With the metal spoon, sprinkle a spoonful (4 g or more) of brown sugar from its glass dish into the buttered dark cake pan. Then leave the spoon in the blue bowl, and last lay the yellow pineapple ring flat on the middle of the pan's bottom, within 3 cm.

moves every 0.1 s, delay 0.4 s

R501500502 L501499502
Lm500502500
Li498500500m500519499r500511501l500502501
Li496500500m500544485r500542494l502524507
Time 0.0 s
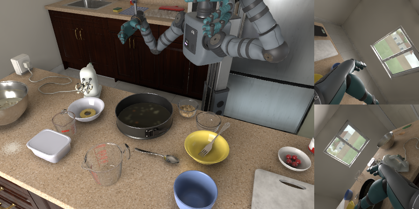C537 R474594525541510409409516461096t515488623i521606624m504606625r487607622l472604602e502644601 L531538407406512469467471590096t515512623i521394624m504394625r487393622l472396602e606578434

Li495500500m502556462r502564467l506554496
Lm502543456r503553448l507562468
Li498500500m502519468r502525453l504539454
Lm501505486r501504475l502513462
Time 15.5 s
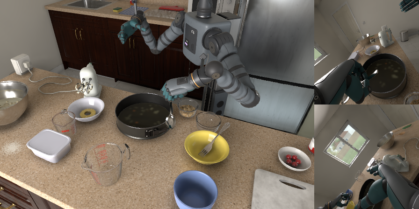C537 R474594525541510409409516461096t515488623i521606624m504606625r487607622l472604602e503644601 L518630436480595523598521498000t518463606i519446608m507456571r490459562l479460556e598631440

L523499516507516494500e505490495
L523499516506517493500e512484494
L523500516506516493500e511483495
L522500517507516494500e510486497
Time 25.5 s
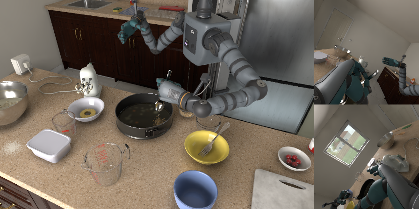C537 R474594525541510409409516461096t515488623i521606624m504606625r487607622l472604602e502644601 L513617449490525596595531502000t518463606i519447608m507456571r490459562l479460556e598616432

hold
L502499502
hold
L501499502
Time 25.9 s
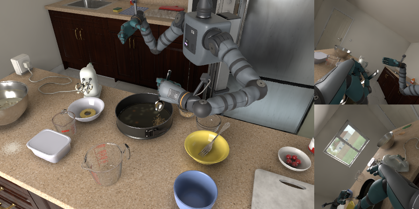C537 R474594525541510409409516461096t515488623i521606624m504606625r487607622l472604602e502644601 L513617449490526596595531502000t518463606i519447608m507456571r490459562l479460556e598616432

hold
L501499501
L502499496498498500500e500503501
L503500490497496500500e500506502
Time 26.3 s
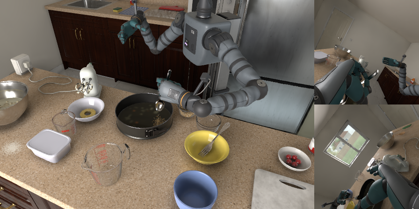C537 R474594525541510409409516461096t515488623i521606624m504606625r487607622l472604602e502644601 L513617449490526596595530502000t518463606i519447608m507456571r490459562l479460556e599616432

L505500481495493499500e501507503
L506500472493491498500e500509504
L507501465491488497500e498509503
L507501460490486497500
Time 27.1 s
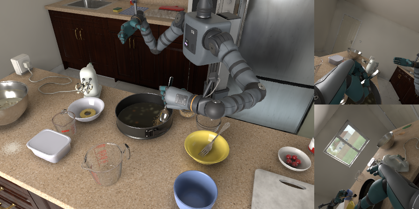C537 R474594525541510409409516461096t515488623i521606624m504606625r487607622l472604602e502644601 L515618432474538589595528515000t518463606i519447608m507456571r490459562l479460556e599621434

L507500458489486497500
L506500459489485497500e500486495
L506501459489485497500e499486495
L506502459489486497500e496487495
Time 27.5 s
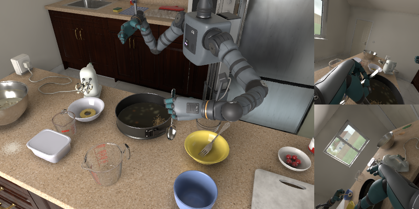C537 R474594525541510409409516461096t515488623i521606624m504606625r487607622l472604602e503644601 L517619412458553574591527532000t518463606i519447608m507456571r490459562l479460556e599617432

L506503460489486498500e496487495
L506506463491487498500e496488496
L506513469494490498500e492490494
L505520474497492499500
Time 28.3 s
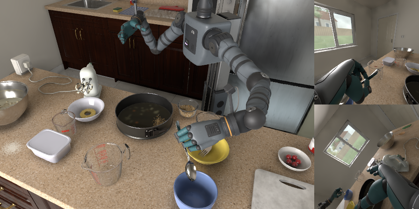C537 R474594525541510409409516461096t515488623i521606624m504606625r487607622l472604602e503644601 L521625375441572537575533557000t518463606i519446608m507456571r490459562l479460556e597607429

L501521500499500499500
L501515501498500499500
L501510502498500499500
L501506503498500499500
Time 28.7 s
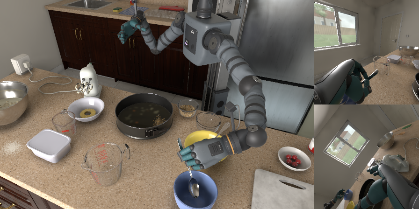C537 R474594525541510409409516461096t515488623i521606624m504606625r487607622l472604602e503644601 L523637369439571536573533560000t518463606i519447608m507456571r490459562l479460556e590609427

L501502503
L501500502
hold
hold
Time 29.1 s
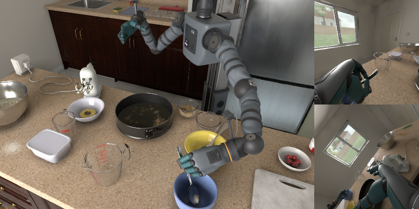C537 R474594525541510409409516461096t515488623i521606624m504606625r487607622l472604602e503644601 L523644368440572534574533559000t518463606i519447608m507456571r490459562l479460556e586613427

hold
hold
L501498503
hold
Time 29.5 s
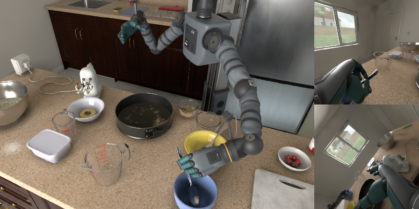C537 R474594525541510409409516461096t515488623i521606624m504606625r487607622l472604602e503644601 L523645368440573534574533559000t518463606i519447608m507456571r490459562l479460556e586613427

L501498503
hold
hold
Lt500496499i501504498l500500501
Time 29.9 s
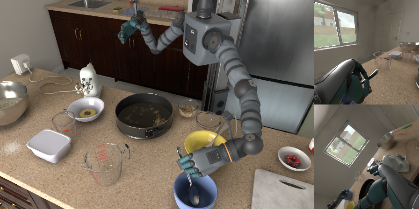C537 R474594525541510409409516461096t515488623i521606624m504606625r487607622l472604602e503644601 L523645368440573534574533559000t518463606i519447608m507456571r490459562l479460556e586613427

Lt500498499i500502498r500501501
Lt500503500i500495499m500500502r500500502l500500502
Lt500509502i499489500r500501503
Lt500510501i499488500m500500503l500500502
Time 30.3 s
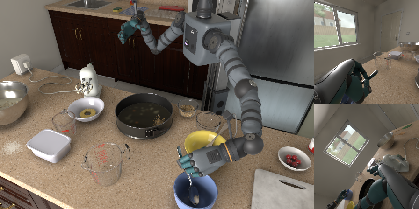C537 R474594525541510409409516461096t515488623i521606624m504606625r487607622l472604602e503644601 L523644368440573534574533559000t518463606i519447608m507456571r490459562l479460556e587613427

Li499491501
Li499496500l500501501
hold
hold
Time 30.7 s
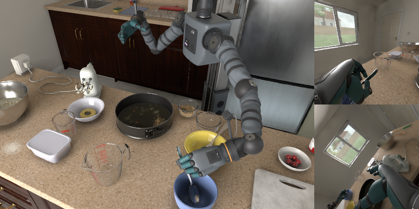C537 R474594525541510409409516461096t515488623i521606624m504606625r487607622l472604602e503644601 L523644368440573534574533559004t518468607i518439608m507456572r491460565l479460558e587613427

L501496502t499503500i499497500
L503491501i500497500
L506483500
L508476499
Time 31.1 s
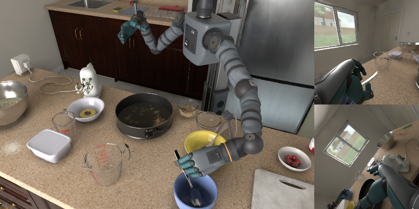C537 R474594525541510409409516461096t515488623i521606624m504606625r487607622l472604602e503644601 L523644368440573534574533559012t518472607i517433608m507456574r491460565l479461559e587613427

L509472498
L509472498
L508475499
L506483500
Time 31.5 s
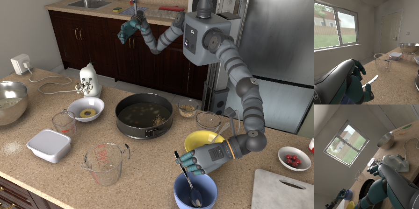C537 R474594525541510409409516461096t515488623i521606624m504606625r487607622l472604602e503644601 L524639367440573534574533559016t517475607i517431608m507456574r491460565l479461559e587611427

L504490501
hold
hold
hold
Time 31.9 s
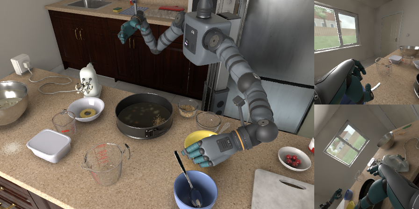C537 R474594525541510409409516461096t515488623i521606624m504606625r487607622l472604602e503644601 L528628366440573534574533559017t517475607i517430608m507456574r491460565l479461559e587606426

hold
hold
L499499504
hold
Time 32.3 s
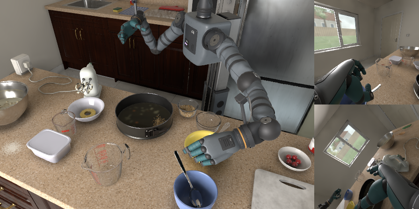C537 R474594525541510409409516461096t515488623i521606624m504606625r487607622l472604602e503644601 L528627365440573534574533559017t517475607i517430608m507456574r491460565l479461559e587604426

hold
L501499502
Lt500501501i499499502
Lt501507509i498491511
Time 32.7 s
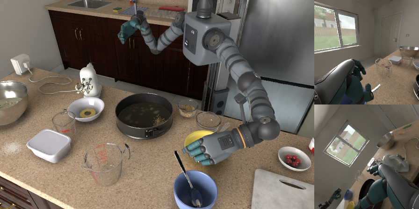C537 R474594525541510409409516461096t515488623i521606624m504606625r487607622l472604602e503644601 L528627366440573534574533559017t517475607i517430608m507456574r491460565l479461559e587605426

Lt502520517i497477517
Lt502529516i499469513
Lt499529507i501475504
Lt497518501i501487499
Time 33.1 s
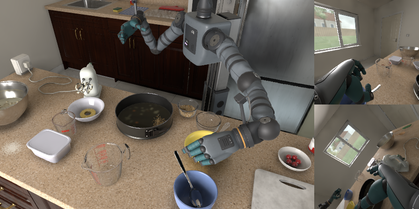C537 R474594525541510409409516461096t515488623i521606624m504606625r487607622l472604602e503644601 L528627365440573534574533559018t517476607i517430609m507456574r491460565l479461559e587605426

Lt497509498
hold
hold
hold
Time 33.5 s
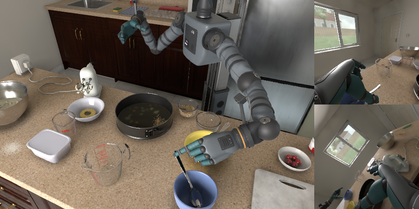C537 R474594525541510409409516461096t515488623i521606624m504606625r487607622l472604602e503644601 L528627365440573534574533559065t518506624i515397624m507456574r491460565l479461559e587605426

hold
Le497505501
hold
Le494506500
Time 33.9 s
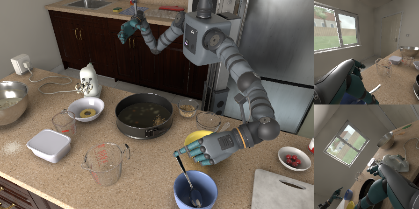C537 R474594525541510409409516461096t515488623i521606624m504606625r487607622l472604602e503644601 L528627365440573534574533559071t516512623i515396624m507456574r491460565l479461559e587605426

hold
L500499504t500492501i500504501e496508502
L497498508499500500500t500486501i500510501e505511503
L493497514498501500500t500485502i500512501e512514505
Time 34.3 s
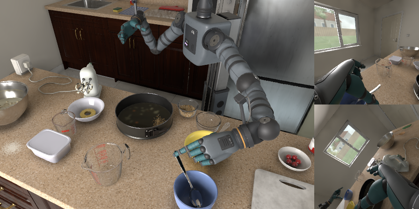C537 R474594525541510409409516461096t515488623i521606624m504606625r487607622l472604602e503644601 L528627365440573534574533559071t515512623i515396624m507456574r491460565l479461559e586606426

L488494521498501500500t500490501i500509500e513520508
L483493527497501500500i500509499e511523509
L478492532496501499500t500499498i500511500e510522510
L473491537495502499500t500494499i500511500
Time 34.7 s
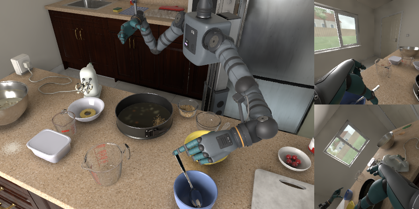C537 R474594525541510409409516461096t515488623i521606624m504606625r487607622l472604602e503644601 L526627367440573533574533559059t515504624i515404626m507456574r491460565l479461559e586609426

L468493539495502500500t500489500i500512500
L465495538495502500500t500489500i500512500
L464498537495503499500t500489500i500505500
L463500536495503499500t500491500i500505500
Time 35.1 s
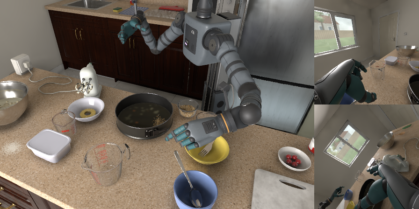C537 R474594525541510409409516461096t515488623i521606624m504606625r487607622l472604602e503644601 L518624379442576530575535556044t516496625i515416625m507456574r491460565l479461559e592619430

L461501535495502500500t500495500i500501500
L461502535494502500500t500495499i501512498
L461502534494502500500t499500500i500502500
L461502534495501500500t500498500i500503500
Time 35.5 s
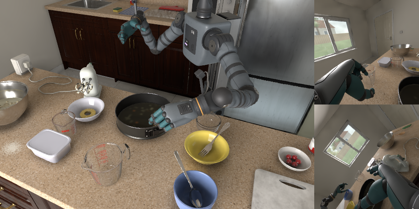C537 R474594525541510409409516461096t515488623i521606624m504606625r487607622l472604602e502644601 L502623395444579526578538550026t515483625i515428626m507456574r491460565l479461559e592624433

L462502534495501499500t501483496i501513496m500500498r499500499l500500499
L461503534495502499500t500497500i499498500m499500500r500500501l501500500
L461505533496502499500r500500501
L462507534497502497500l500500501
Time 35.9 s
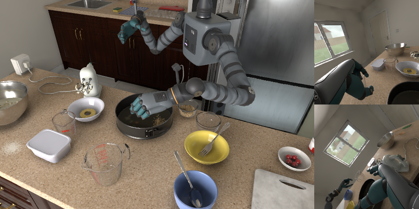C537 R474594525541510409409516461096t515488623i521606624m504606625r487607622l472604602e502644601 L484624410446581521579542545018t515478624i516434625m507456574r491460565l479461559e588623431

L463509534497502495500t500504501m500500501
L463512533498501494500
L464515533500501493500i500499500
L465517533501502492500
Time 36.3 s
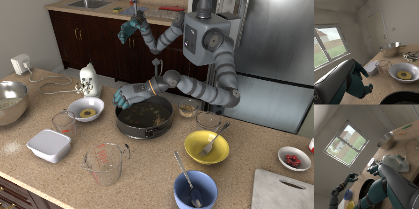C537 R474594525541510409409516461096t515488623i521606624m504606625r487607622l472604602e502644601 L467627424448584518582542540013t515473624i515433625m506456574r490460566l479461559e574625431

L466518533501502492500
L467518532501501492500
L468517531501501492500
L470516528501501492500
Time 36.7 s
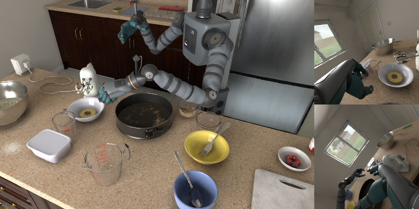C537 R474594525541510409409516461096t515488623i521606624m504606625r487607622l472604602e502644601 L450633439458589518587534537017t515476625i515431625m506456574r490460566l478461560e555628436

L476513523501501494500
L482510518500501496500
L489507511500500497500
L494504507
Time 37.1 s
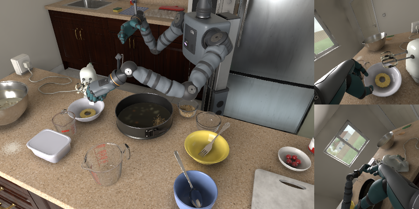C537 R474594525541510409409516461096t515488623i521606624m504606625r487607622l472604602e502644601 L435641453471593521591521535017t515476625i515431625m506456574r490460566l478461560e537627446

L499501503500500500500
hold
hold
hold
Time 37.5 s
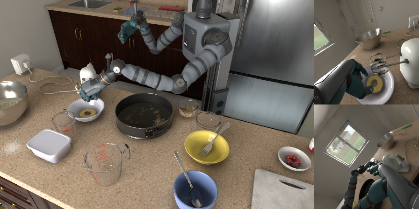C537 R474594526541509409409516461096t515488623i521606624m504606625r487607622l472604602e502644601 L428646460478595521593514535017t515476625i515431625m506456574r490460566l478461560e526623454

hold
hold
L502500498
L502500497
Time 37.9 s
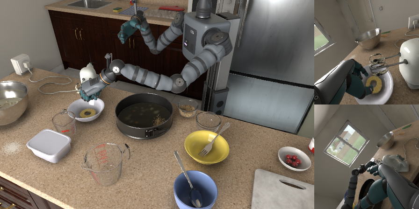C537 R474594526541510409409516461096t515488623i521606624m504606625r487607622l472604602e502644601 L427646461477595521593514534017t515476625i515431625m506456574r490460566l478461560e526623455

hold
hold
L502500500
L502505501501500498500i500499500
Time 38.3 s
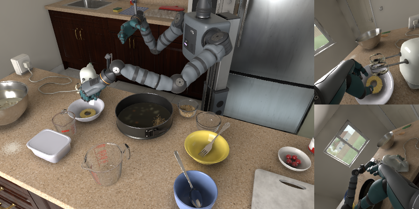C537 R474594526541509409409516461096t515488623i521606624m504606625r487607622l472604602e502644601 L427646460477595521593514534017t515476625i515431625m506456574r490460566l478461560e526623455

L501512502502500495500
L500521503502501492500
L500529503502501490500
L501528503502500491500
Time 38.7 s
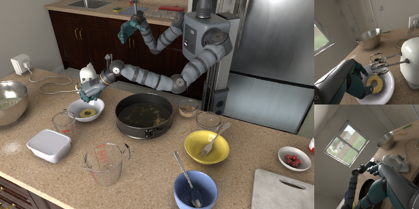C537 R474594526541509409409516461096t515488623i521606624m504606625r487607622l472604602e502644601 L427647460478595522593514534017t515476625i515431625m506456574r490460566l478461560e526623454

L501524503501500494500
L502519501
L502514500500500499500
L503509500
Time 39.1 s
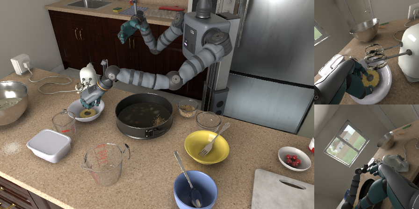C537 R474594526541510409409516461096t515488623i521606624m504606625r487607622l472604602e502644601 L427657461491596525594500534018t515476625i515430625m506456574r490460566l478461560e522622458

L503506501
Lt500503500
L503503500
Lt499505500
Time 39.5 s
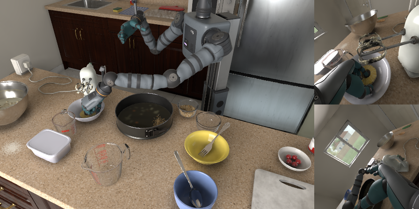C537 R474594526541509409409516461096t515488623i521606624m504606625r487607622l472604602e502644601 L427665461495596526594496534016t515474624i515430625m506456574r490460566l478461560e520621462

Lt499506501
Lt499501501i500501500
Lt499498501i499504501
hold
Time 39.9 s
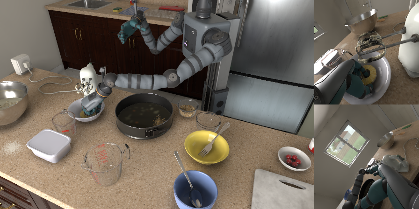C537 R474594526541510409409516461096t515488623i521606624m504606625r487607622l472604602e502644601 L427666461494596526594496534015t516473624i515431625m506456574r490460566l478461560e520621462

Lt500496500i500505500
Lt500495500i501508499
Lt500495500i501509499
Lt500499499i500503499
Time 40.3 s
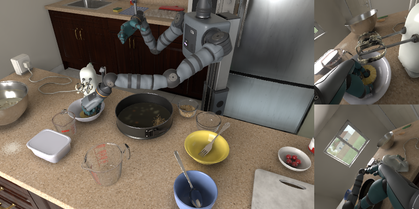C537 R474594526541509409409516461096t515488623i521606624m504606625r487607622l472604602e502644601 L427666461494596526594497534014t515473624i515432626m506456574r490460566l478461560e520621462

Lt500494498i501508498m500500499r500500499l500500499
Lt501488496i502512496m500500497r500500497l501500497
Lt501485495i502515495
Lt501486496m500500497r500500497
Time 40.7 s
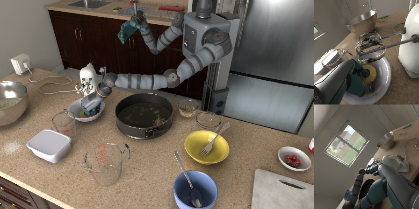C537 R474594526541509409409516461096t515488623i521606624m504606625r487607622l472604602e502644601 L427666461494596526594497534009t515470625i515435626m506456574r490460566l478461560e520621462

L504499501t501486496m500500497r500500497l501500497
L504495501m500500497
L503486500t501488497i502511497m500500497r500500497
L502477499t501493498i501507498m500500497r500500497l500500498
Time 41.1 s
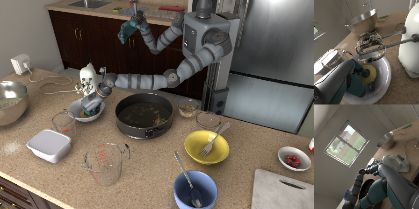C537 R474594526541509409409516461096t515488623i521606624m504606625r487607622l472604602e502644601 L427666461494596526594497534007t515469624i515437625m506456572r490460564l479461557e520621462

L502471500t501494499i501506499m500500497
L502467500m500500497r499499498l500499499
L502472500t500494499l500499499
L502480500r499498499
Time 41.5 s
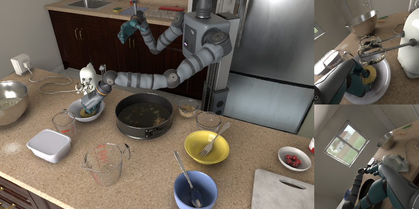C537 R474594526541509409409516461096t515488623i521606624m504606625r487607622l472604602e502644601 L427662461495597526594496534007t515469624i515437625m506456568r491460560l480461555e520621462

L502490501
hold
hold
hold
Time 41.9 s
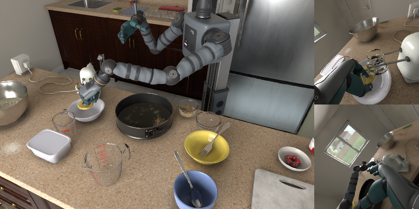C537 R474594526541509409409516461096t515488623i521606624m504606625r487607622l472604602e502644601 L427650461495597526594496534008t516469624i515436626m506456565r490460558l479460553e519616460

hold
hold
hold
hold
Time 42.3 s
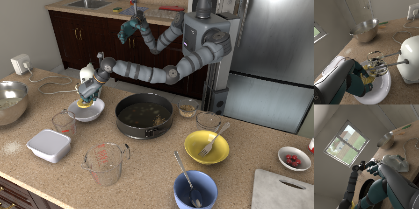C537 R474594526541509409409516461096t515488623i521606624m504606625r487607622l472604602e502644601 L427648461495597526594496534008t515469624i515436626m506456565r490459558l479460553e519615460

L508498498
L514497496
L523495492500501501500
L532494491500503500500e522512478
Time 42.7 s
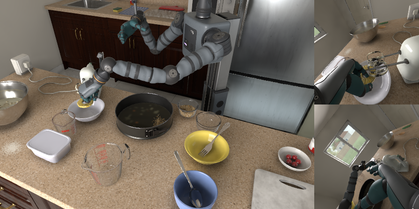C537 R474594526541509409409516461096t515488623i521606624m504606625r487607622l472604602e502644601 L427649461495596526594496534008t515469624i515436626m506456565r490459558l479460553e519615460

L540494490500506500500t501493498i501507498r500499500l500499500e528511474
L546495490501509500500t501492497i501509497r500499499l500499499
L549496491501513500500t501490497i501510497m500499499
L551497493500516500500t501489497i502511497m500499498r500499498
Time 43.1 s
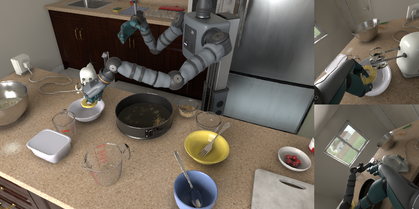C537 R474594526541509409409516461096t515488623i521606624m504606625r487607622l472604602e502644601 L434647459494597526594497533008t515469624i515436626m506456565r490459558l479460553e523619455

L552497493500517500500t501487496i502512496l500499499
L551498493500516499500t501486496i502514496
L550499494501516499500
L548502494501515500500
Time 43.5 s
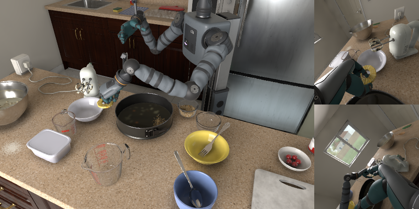C537 R474594526541510409409516461096t515488623i521606624m504606625r487607622l472604602e503644601 L454645455498597526598497518008t516469624i515437625m506455564r490458557l478459552e538625443

L543509494500512500500
L537516495500508499500
L530523496501504499500
L523527497501502500500t501489497i502512496
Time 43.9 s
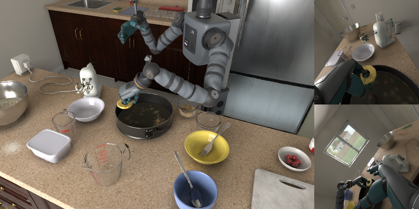C537 R474594525541510409409516461096t515488623i521606624m504606625r487607622l472604602e503644601 L477645452504597526600497494007t516469624i515437625m506455563r490457556l478458551e556627435

L516526498t500494499i501507498
L510523499t500495499i501506498
L505519500m500500501r500500501l501501501
L502514501
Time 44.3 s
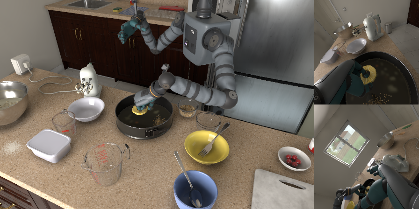C537 R474594525541510409409516461096t515488623i521606624m504606625r487607622l472604602e503644601 L492653449507596525599497484007t516468624i515437626m506455563r490457556l478458551e573627432

L501509501m500501502
L501506501
hold
hold
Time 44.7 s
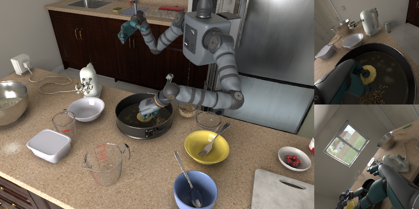C537 R474594525541510409409516461096t515488623i521606624m504606625r487607622l472604602e503644601 L495663449507596526599497483009t515470624i515437625m506455563r490457556l478458551e580629434

hold
hold
hold
L500499502
